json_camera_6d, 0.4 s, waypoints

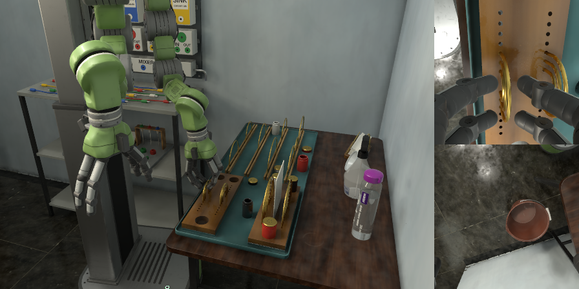R -207 90 766, 0 89 45, 61 -36 70, 126, tips 18 -74 147, 18 74 147, -18 74 147, -18 -74 147. L -33 116 1145, 15 91 40, 93 1 -37, 16, tips 19 17 146, 18 -16 147, -18 -16 146, -18 16 146. Base. Camera 698, -1 -89 -45
{"right": {"position": [-0.207, 0.090, 0.766], "rotation": [-0.789, -0.276, 0.548, 0.614, -0.361, 0.702], "gripper": 0.126, "thumb": [0.018, -0.074, 0.147], "index": [0.018, 0.074, 0.147], "middle": [-0.018, 0.074, 0.147], "ring": [-0.018, -0.074, 0.147]}, "left": {"position": [-0.033, 0.116, 1.145], "rotation": [0.338, -0.423, 0.841, 0.929, 0.007, -0.370], "gripper": 0.016, "thumb": [0.019, 0.017, 0.146], "index": [0.018, -0.016, 0.147], "middle": [-0.018, -0.016, 0.146], "ring": [-0.018, 0.016, 0.146]}, "base": [0.000, 0.000, 0.000]}

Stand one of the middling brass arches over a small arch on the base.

{"right": {"position": [-0.208, 0.090, 0.766], "rotation": [-0.789, -0.276, 0.548, 0.614, -0.361, 0.702], "gripper": 0.126, "thumb": [0.018, -0.074, 0.147], "index": [0.018, 0.074, 0.147], "middle": [-0.018, 0.074, 0.147], "ring": [-0.018, -0.074, 0.147]}, "left": {"position": [-0.033, 0.111, 1.143], "rotation": [0.338, -0.423, 0.841, 0.929, 0.007, -0.370], "gripper": 0.014, "thumb": [0.018, 0.015, 0.146], "index": [0.018, -0.015, 0.147], "middle": [-0.018, -0.014, 0.146], "ring": [-0.018, 0.015, 0.146]}, "base": [0.000, 0.000, 0.000]}
